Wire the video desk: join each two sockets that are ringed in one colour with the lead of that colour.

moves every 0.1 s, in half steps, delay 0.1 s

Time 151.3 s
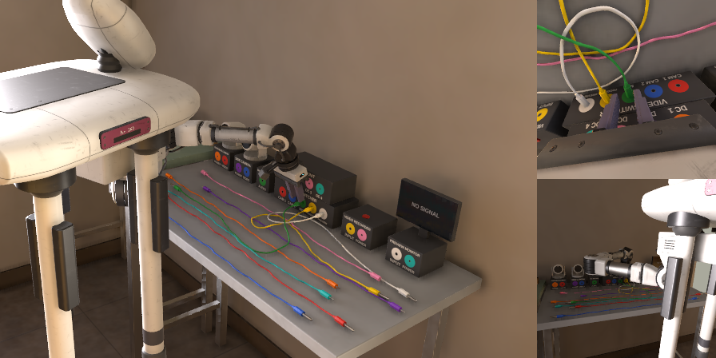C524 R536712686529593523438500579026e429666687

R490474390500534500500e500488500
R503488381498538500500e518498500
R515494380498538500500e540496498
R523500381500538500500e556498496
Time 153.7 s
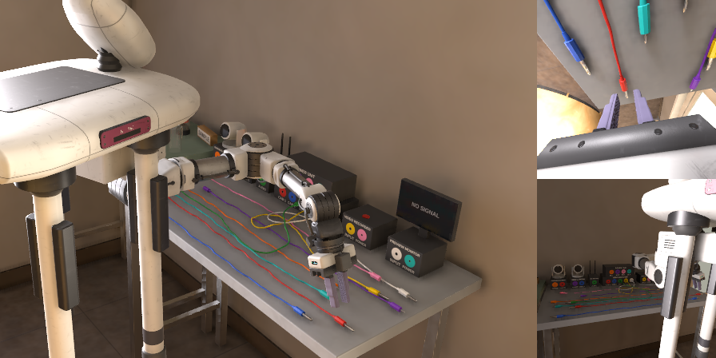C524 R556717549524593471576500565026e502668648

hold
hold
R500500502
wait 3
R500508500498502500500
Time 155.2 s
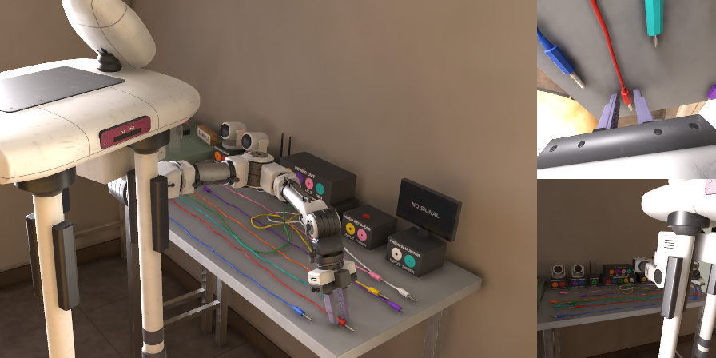C524 R556726547523592470578501562026e502674647

R500500500500500500474
hold
hold
hold
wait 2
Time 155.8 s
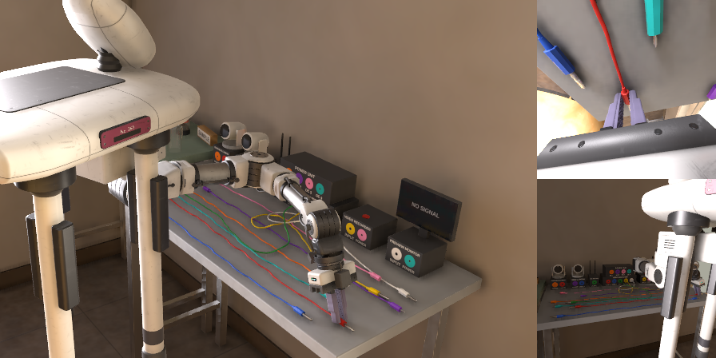C524 R556726547523592470578501562012e502674647

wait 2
R502480502500496500500e500482502
R505458506500490500500
R516440518500484500500
R530432537500478500500
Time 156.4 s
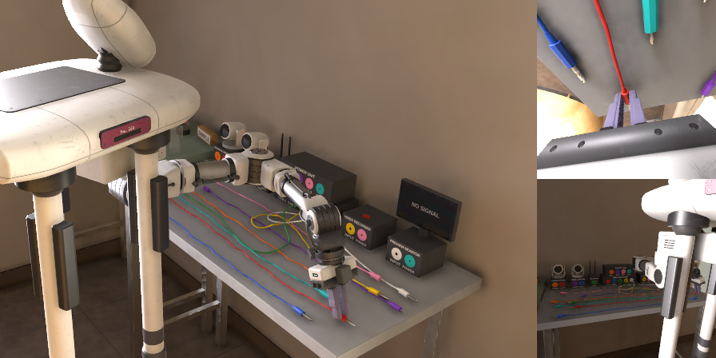C524 R557722548524592470576501565012e503671647

R549436559500474500500e486462520
R563444576500472500500e488466515
R572454585500474500500e486476518
R572460589500474500500e488482515
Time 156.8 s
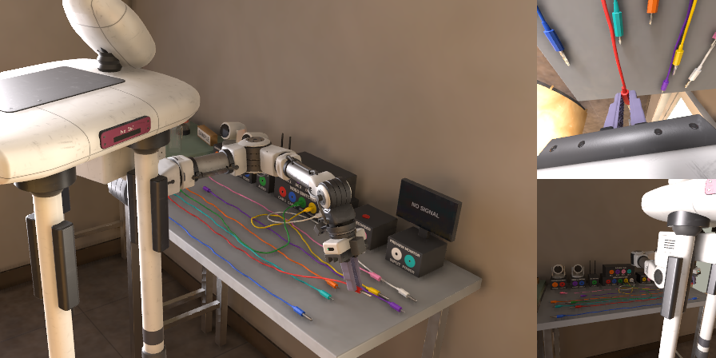C524 R567708559529592475563501578012e500664650

R567462593502472500500e486480516
R553466599502470500500e484480518
R522476606500470500500e466486538
R490486612500470498500e450488554
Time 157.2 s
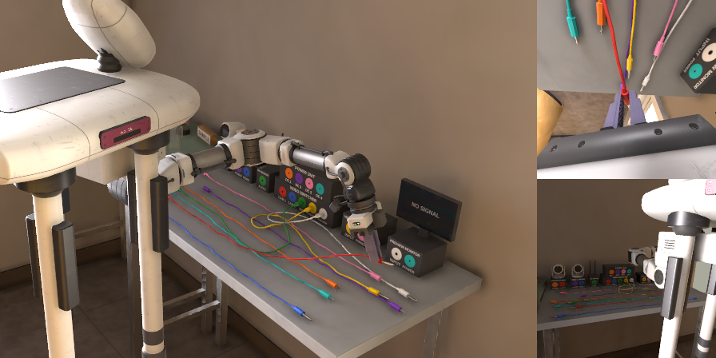C524 R581700580533593482546501589012e497660654

R458498607502472498500e433498566
R439504599502472500500e421500569
R428510597500474502500e415500566
R426510595500474502500e412506560
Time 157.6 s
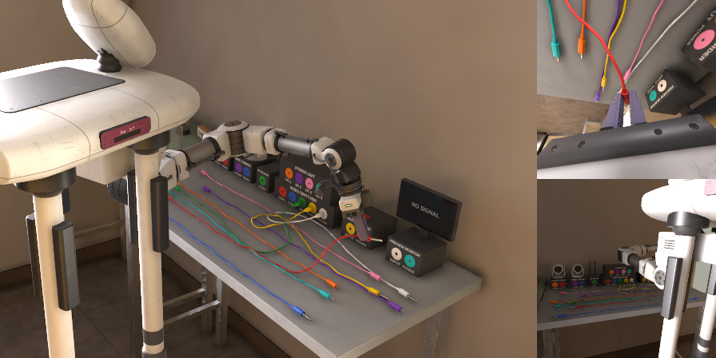C524 R574699603538592490525500597012e483659667

R428510595500474502500e411506552
R428510595500474502500e407504547
R428510595500474502500e404504541
R428510595500476500500e399506535
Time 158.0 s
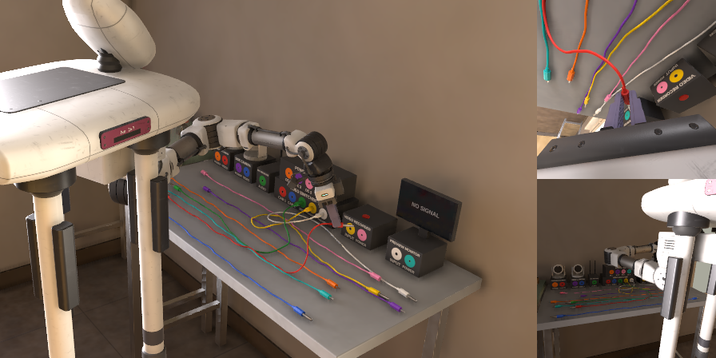C524 R558701624538592497506501600012e463660679

R428510595500476500500e397510530
R426510595500474502500e400508521
R428510595500474502500e399508515
R428510595500474502500e400510509
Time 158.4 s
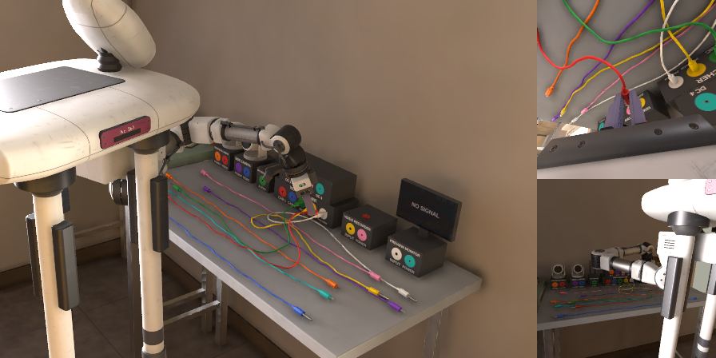C524 R542703645538592504487501599012e441662686

R428510597500474502500e404512503
R428510595500474500500e405514496
R428508595500474500500e407512492
R428508595500474502500e414506487
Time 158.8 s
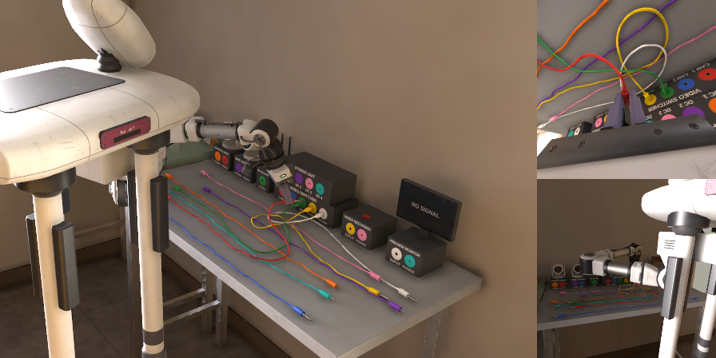C524 R526705666536593511468501595012e419665686

R428512597500474502500e424510484
R436518596502474500500e434518483
R460530589502472500500
R484548576500474500500
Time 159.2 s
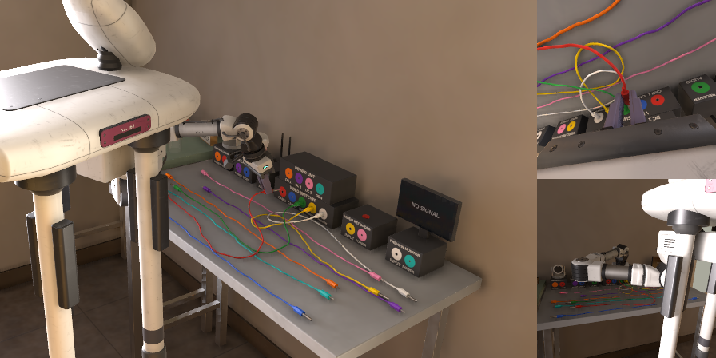C524 R511708687533593518450501587012e402667683

R512550557500480500500e517518504
R528542539502486500500e531510509
R529524527502492502500
R522510518
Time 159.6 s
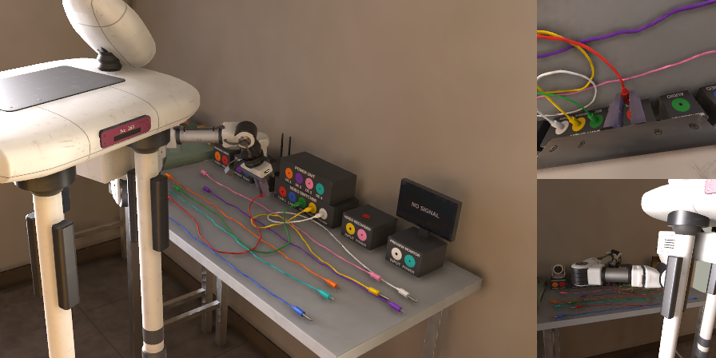C524 R512718700530593523437501578012e403671684

R513502511
R507500505
R504498502500500498500
hold
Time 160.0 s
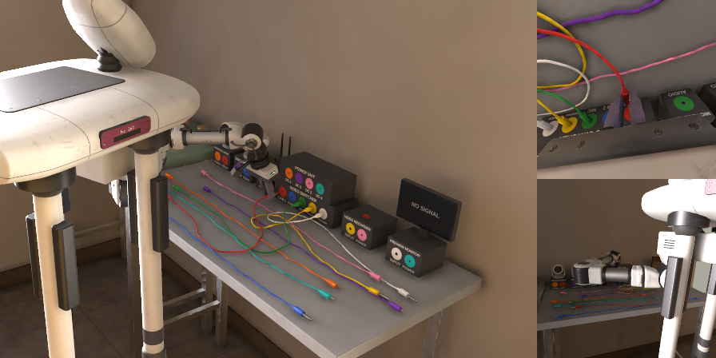C524 R515719703529593524436500577012e407672684

hold
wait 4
R500500502
R505500506
R507500507
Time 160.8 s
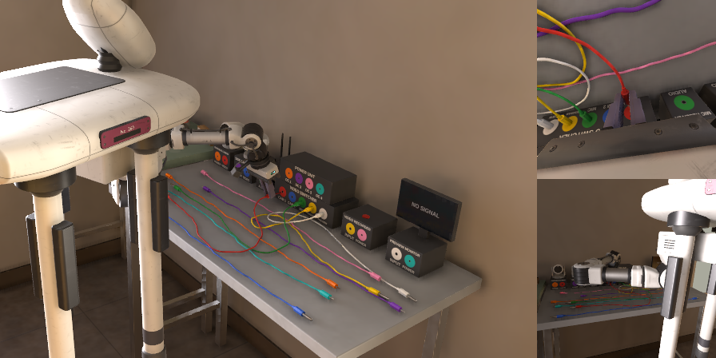C524 R515719703529593524436501577012e407672684

R509500507
R509500507
R509500507
R509500507
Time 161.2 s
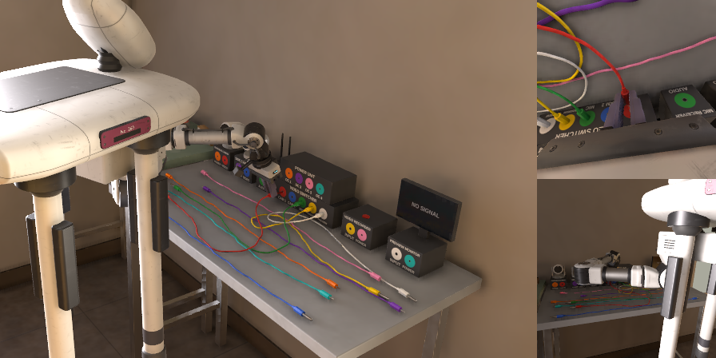C524 R517719704529593524436501577012e409672685

R509500507
R509500507
R509500507
R509500509
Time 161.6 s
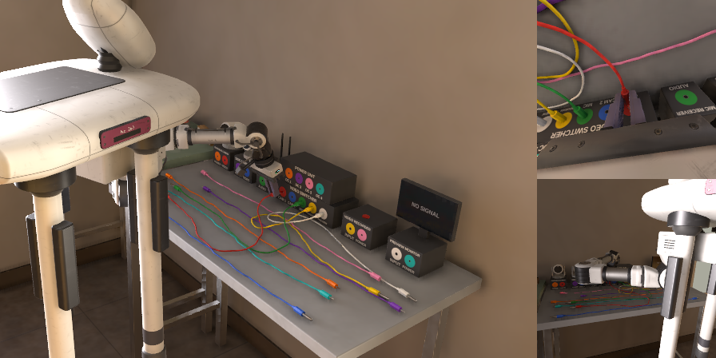C524 R519719706529593524436501577012e411672685

R511500509
R511500509
R511500509
R511500511
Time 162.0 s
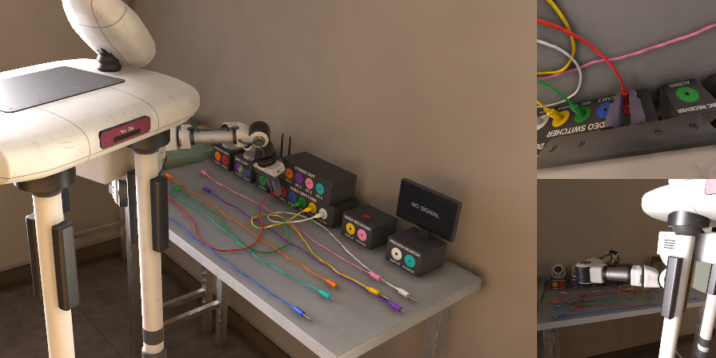C524 R520719707529593523436501577012e413672686

R513502513
R513502513
R513500513e508492501
R513500513
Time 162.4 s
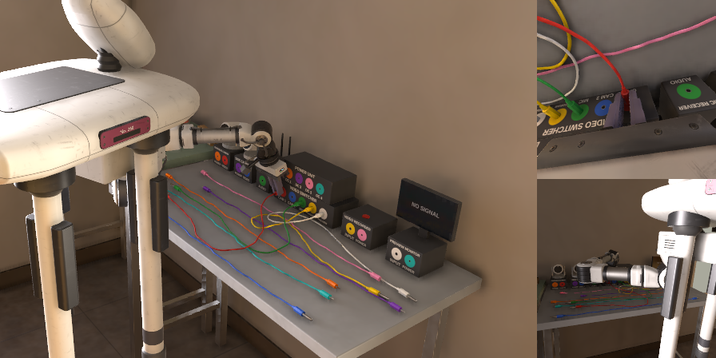C524 R522719709529593523436501577012e415672686

R516500514
R513500513
R509500509
R505500506
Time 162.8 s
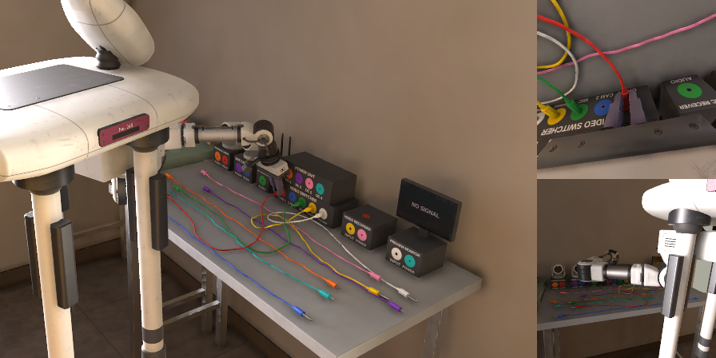C524 R522719709527594522436501577012e416671686

R502500504
R500500500
hold
hold
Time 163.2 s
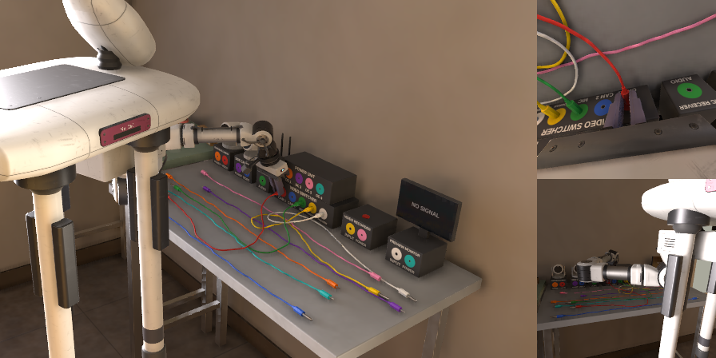C524 R522719709529593523436500577012e415672686

R500500500502500500514
hold
hold
hold
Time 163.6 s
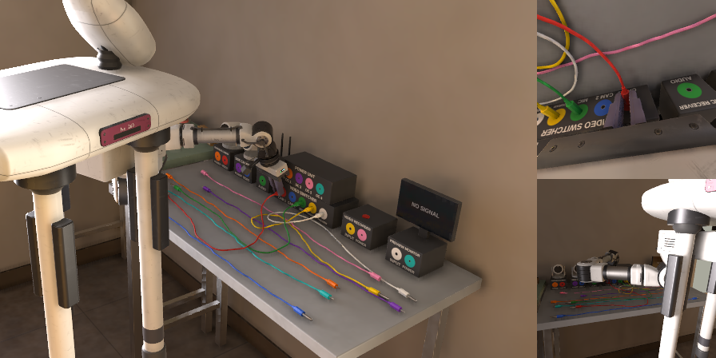C524 R522719709529593524436500577012e415672686

hold
hold
hold
hold
R495482494
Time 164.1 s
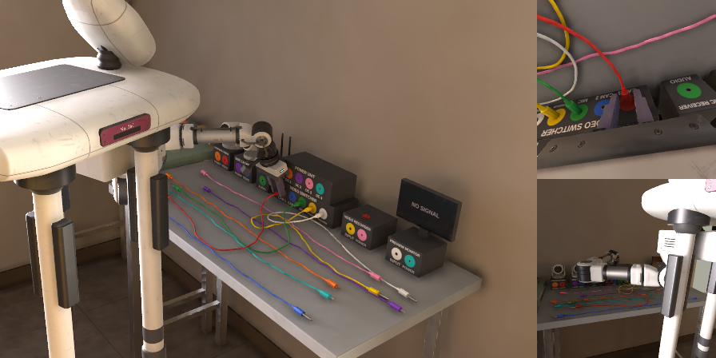C524 R522719709529593524436500577026e415672686

R488464485500502500500
R482450464500508500500
R479448438498516500500e475474497
R484458411498524500500e475480497
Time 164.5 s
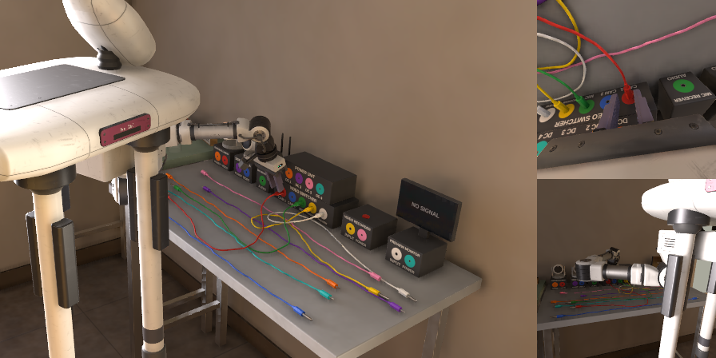C524 R520712705530593523438500578026e412669686

R490474392500532500500e482492498
R499486383500536500500e496498500
R507494381500534500500e510500503
R513500380498534500500e525502505
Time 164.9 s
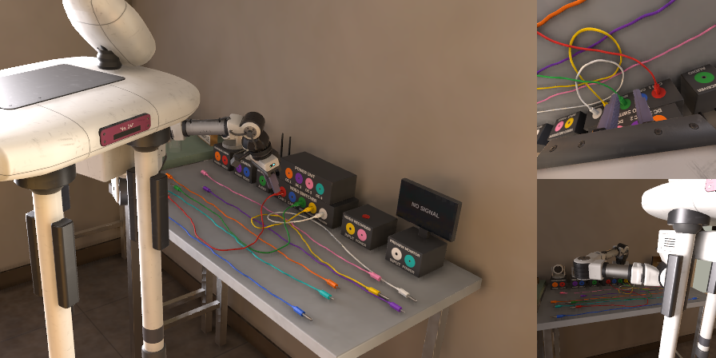C524 R518706683534592517456500590026e409666685

R515502382498536500500e533502506
R515502382498536500500e543500507
R515502382500534500500e551498506
R515504382500534500500e559498506
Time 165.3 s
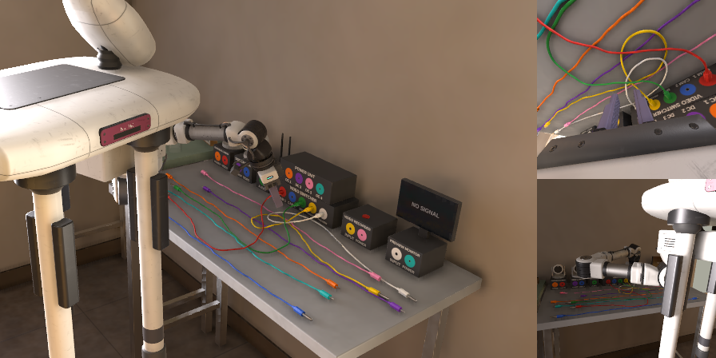C524 R521706657537593507481500598026e415666686

R515504382498534500500e565500505
R515502382498534500500e576494500
R515502382500534500500
R515502384500534500500
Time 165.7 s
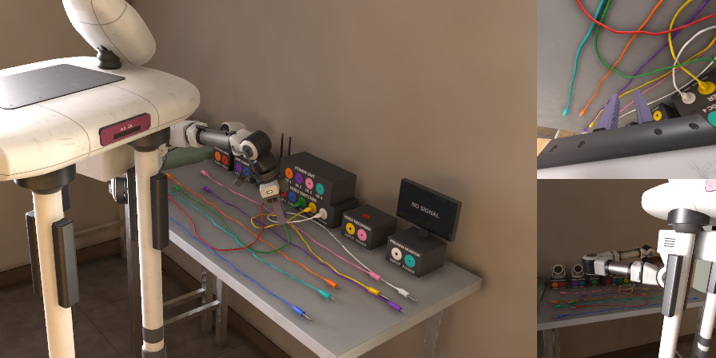C524 R524706631538593497507500600026e430665687

R515502384498534500500
R513502384498534500500
R513502384500534500500e602494473
R513502384500534500500e603488464
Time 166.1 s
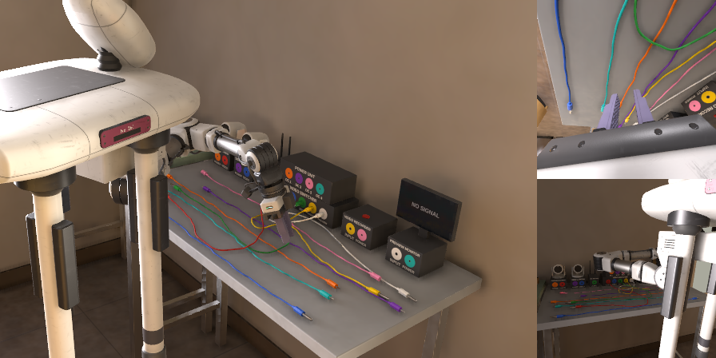C524 R528707602535593487535500594026e457664682

R515504382498534500500e602490457
R513506382498536498500
R513508386500534498500
R511518396500532500500
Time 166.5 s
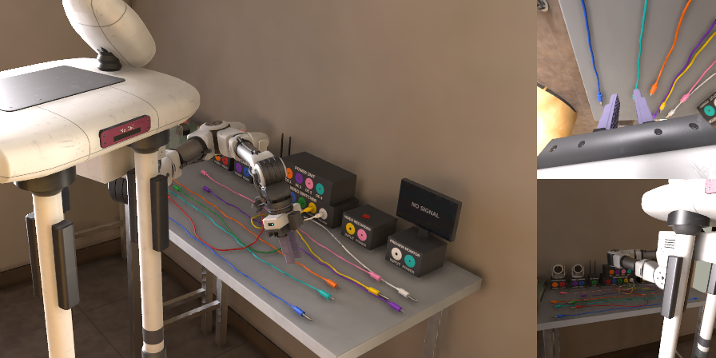C524 R530708580531593479555500583026e474663674

R510530410498530500500
R507536433498526500500e548518458
R505536451500520500500
R502528468500514498500
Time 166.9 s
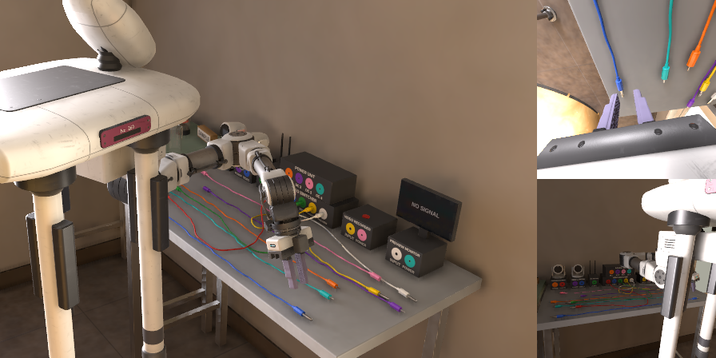C524 R532713560526593472572501569026e489666663

R502520480498508498500
R501510492
hold
hold
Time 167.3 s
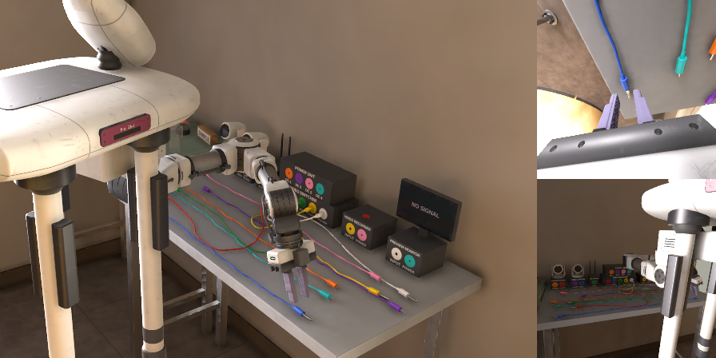C524 R533718555524592470577500564026e492669660

hold
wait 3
R500508502
R500518502502500502500
R500528500
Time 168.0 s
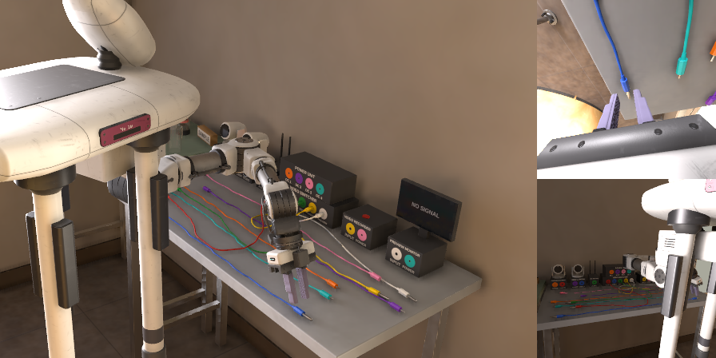C524 R533719555524592470577500564026e492669660

R502536500
R500530500
R500518500
hold
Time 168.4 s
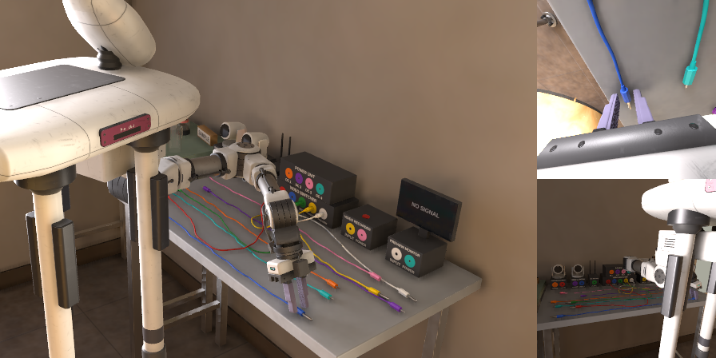C524 R533726555524593471577500564026e492672659

hold
R500500500500500500474
hold
hold
hold
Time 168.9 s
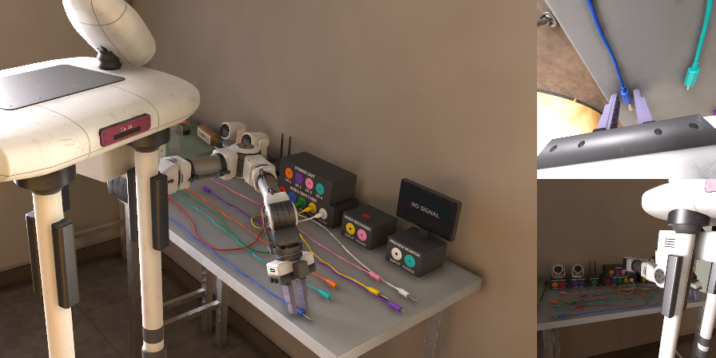C524 R533726555524593471577500564023e492673659

hold
hold
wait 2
R502482502500494500500e502482500
R505460506500490500500
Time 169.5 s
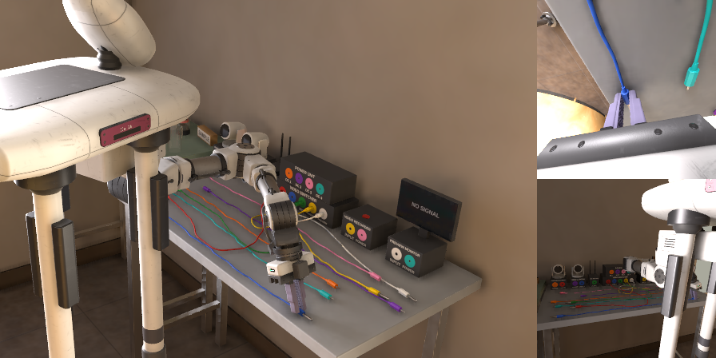C524 R533726555524593471576501564012e492673659

R516442516500484500500
R532436535500476500500
R551442557500472500500
R564452573500472500500e474472523
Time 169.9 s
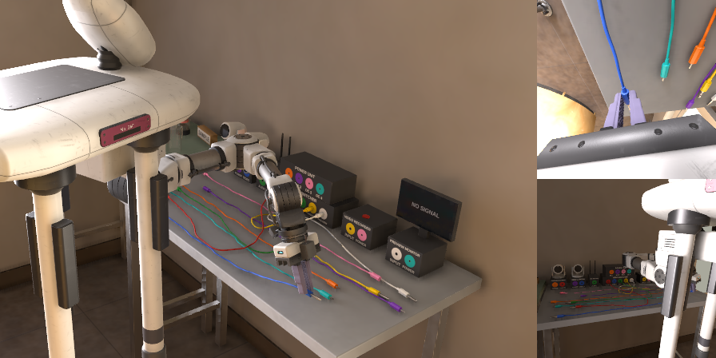C524 R538713561528593475566500575012e491667660

R573462580500472500500e473476525
R576468582500472500500e478482519
R576472584500472500500e481484514
R576472584502474500500
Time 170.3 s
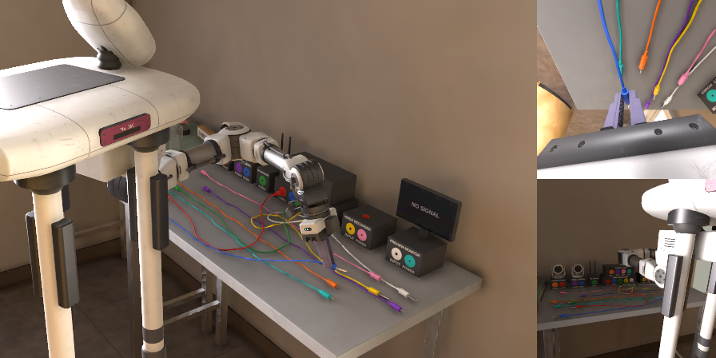C524 R553705578532593480549501587012e486662665

R570472587502472500500
R561472592500470500500
R535480601500468498500e470486521
R506490608502468498500e450488536
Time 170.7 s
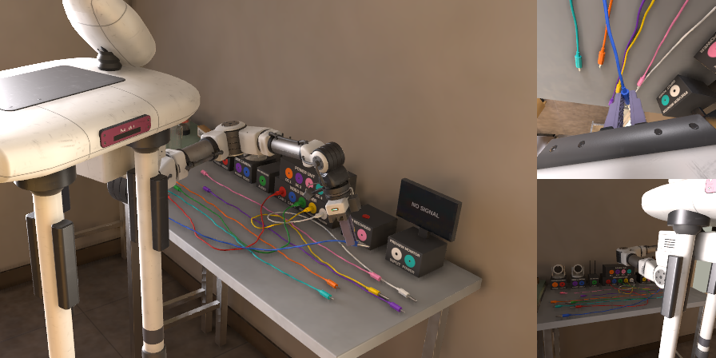C524 R568699601535593489526501596012e481659669

R471498606502470500500e434496544
R447506598500472500500e421504547
R434510594500472500500e411502546
R432512592500472502500
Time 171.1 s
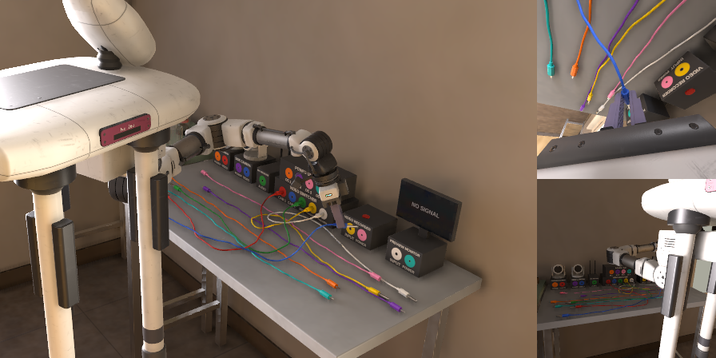C524 R560699620538593496507501600012e469659676

R432512592500474502500
R432512592500474502500
R432512590500472502500e408504522
R432512590500472500500e405502517
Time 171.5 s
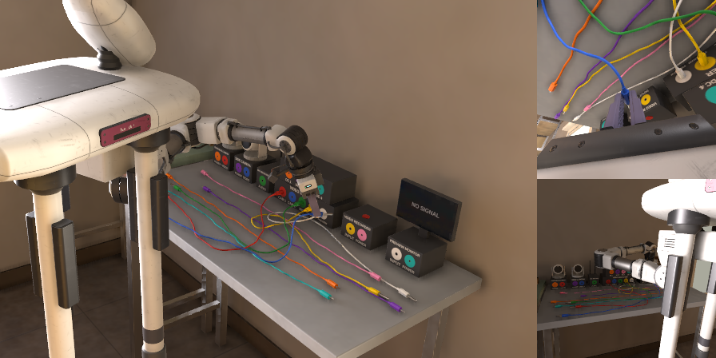C524 R545702641537593504487501599012e449661684

R432512592500474500500e401510513
R430512592500474502500e406510506
R430512592500474502500e411510500
R432512592502474502500e415508495
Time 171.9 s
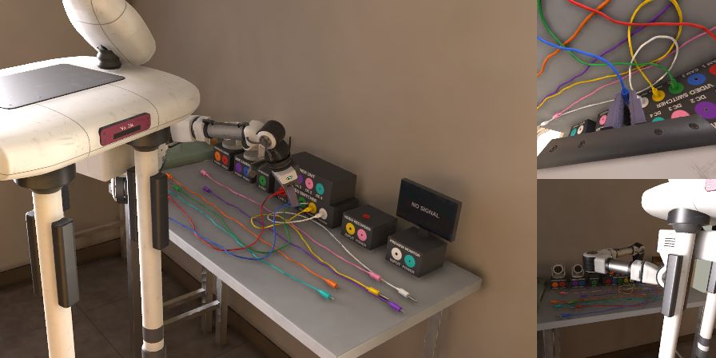C524 R530704661535593511467501594012e428663687

R434514594502472500500e420508491
R442520593500470500500
R465534584500472500500
R490550572500474502500
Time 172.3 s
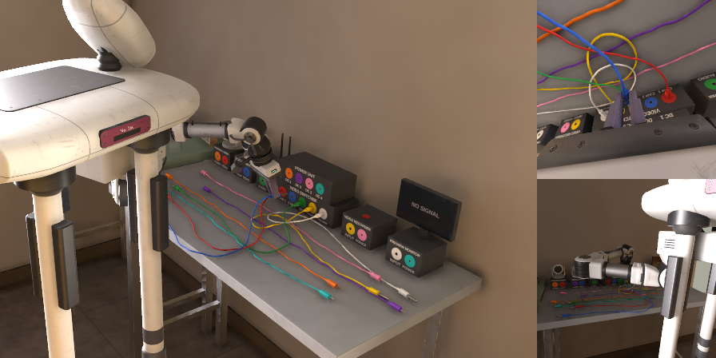C524 R517708681532593518448501585012e410665685

R516550553500478502500
R530540537502486500500
R529524525502494500500e529504505
R522510518
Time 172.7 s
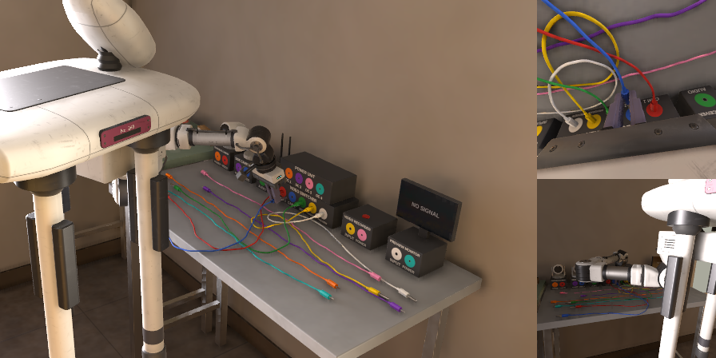C524 R520718692528593523437500578012e412670686

R513500511500498498500
R506500503
R502500500500500500500
hold
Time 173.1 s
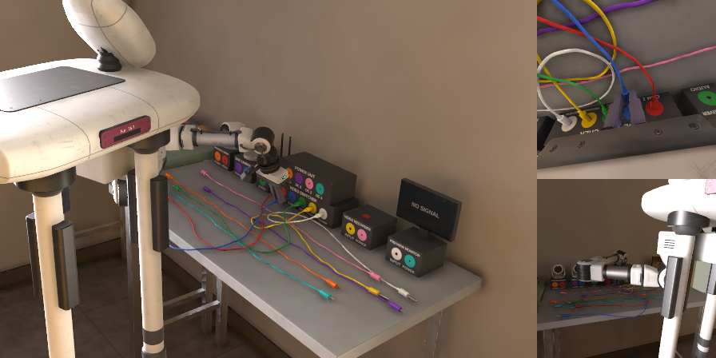C524 R523719694529593523436501577012e415670686

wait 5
R502500502
R505498506
R507498507
R507500509
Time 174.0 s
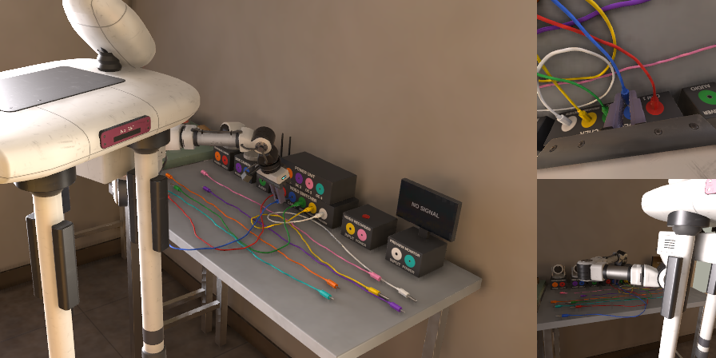C524 R523719694528593523436500577012e416670686

R509500507
R509500507
R509500507
R509500507
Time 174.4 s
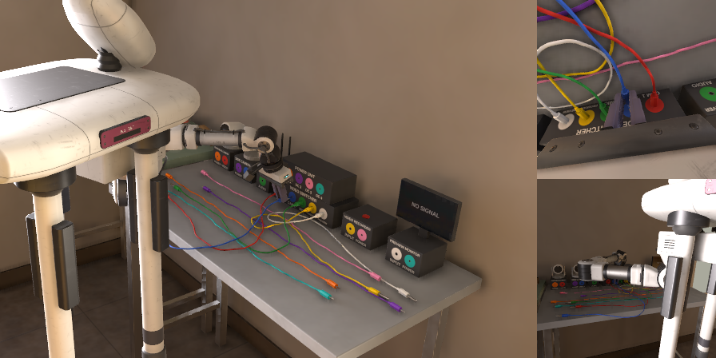C524 R525719696528593523436500577012e418670686

R509500507
R509500509
R511500509
R511500511
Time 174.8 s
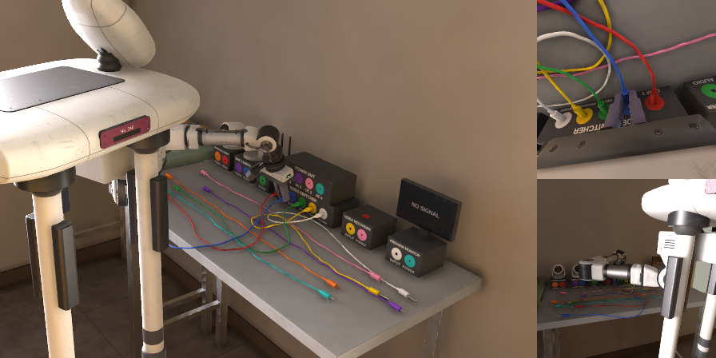C524 R527718697528593523436500577012e419671686

R511500511
R511500511
R516500514
R518500516
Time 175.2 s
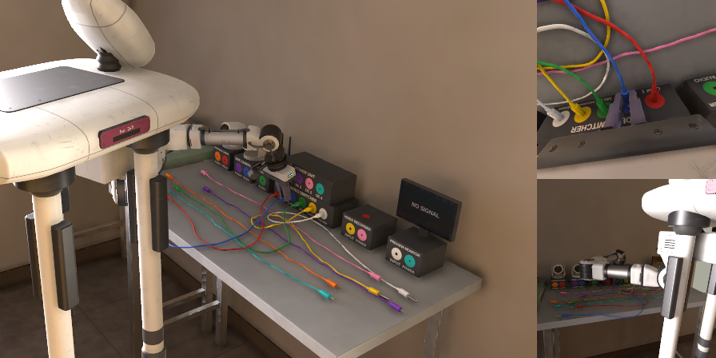C524 R528719698527594522436500577012e421671687

R518500516
R518500516e508494499
R516500516
R516500514
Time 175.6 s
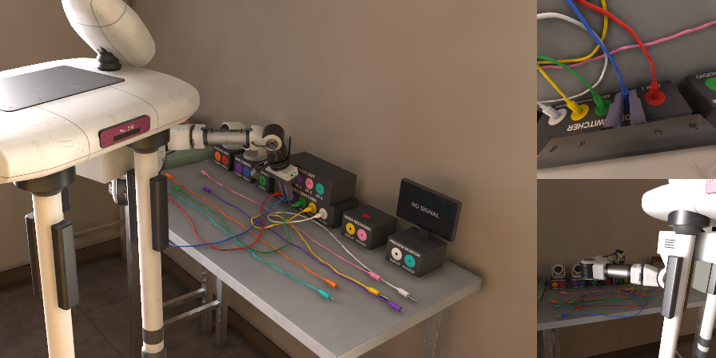C524 R530719699527594522436500577012e423670687

hold
R511500511
R507500507
R502498504
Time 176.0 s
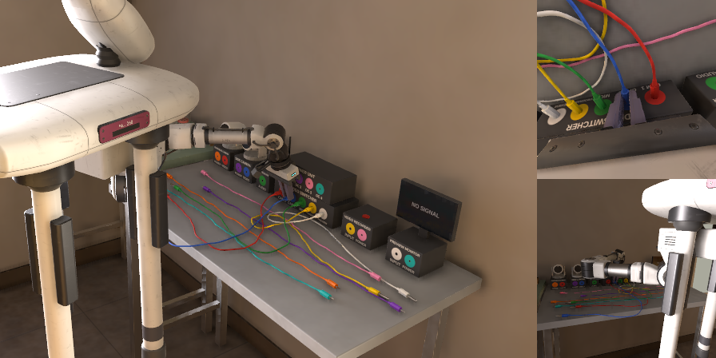C524 R530719699526594521436500577012e424670687

R500498502
hold
hold
R500498502502500498514
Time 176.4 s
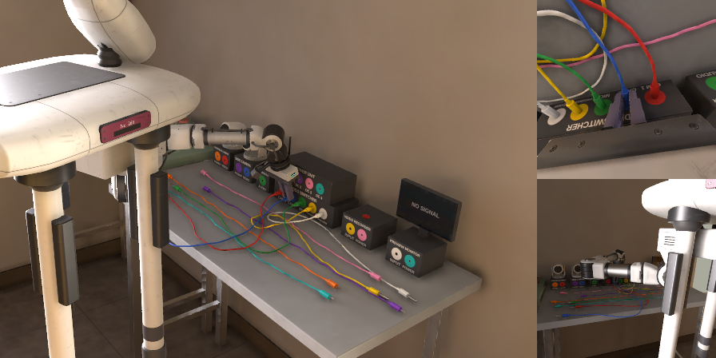C524 R530719699528593522436500577012e423670687

hold
R500498502
hold
hold
hold
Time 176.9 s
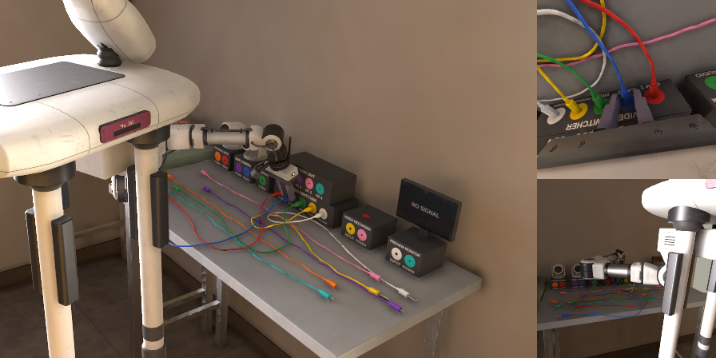C524 R530718700528593523436500577026e422670687

hold
hold
R494484497
R483464492500498500500
R461452490500488500500
